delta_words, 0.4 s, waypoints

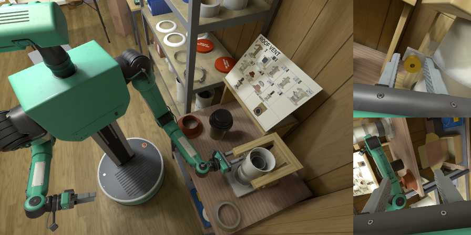R -401 891 154, 87 44 24, -43 90 -8, 68. L 312 901 358, 93 0 36, 35 -23 -91, 38. Base. Camera 1813, -1 83 55, 100 1 0

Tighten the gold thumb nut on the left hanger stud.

R right 0 L up 1 tipnear 47 tipright 17 B500500500
